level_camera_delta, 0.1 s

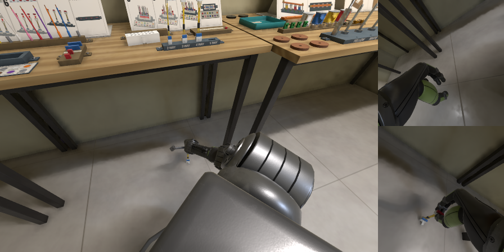R -9 845 591, 1 100 3, -8 -3 100, 3, tips 15 36 125, 23 55 125, 7 54 125, -10 43 56, -22 42 51. L -422 680 -119, 1 100 0, 62 0 -78, 24, tips 15 -27 124, 24 -66 125, 6 -66 125, -10 -40 66, -22 -39 59. Base. Head -54 46. Camera 987, 0 71 70, 100 0 0

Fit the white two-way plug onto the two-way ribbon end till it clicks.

R500500500500500500497t501514495i499494498m499492496r500500500l500500500 L500500501500500500499i500500500m500501499r500500500l500500499 B490509500
